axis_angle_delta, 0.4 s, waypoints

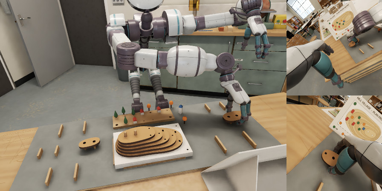R 832 294 822, 0 0 -100, 99 15 0, 60, tips 21 17 153, 30 97 155, 6 98 155. L 605 474 1041, 0 0 -100, -100 0 0, 119, tips 21 14 152, 30 -130 154, 6 -130 154. Base. Camera 1500 -213 1393, -85 10 -51, 15 99 -6

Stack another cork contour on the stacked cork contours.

right position: 0.0 -0.2 0.9; gripper: 4.4; thumb: 0.1 1.5 -0.2; index: 0.0 -1.0 -0.1; middle: 0.0 -0.5 -0.1
left position: 0.0 0.0 0.0
base: 0.0 0.0 0.0
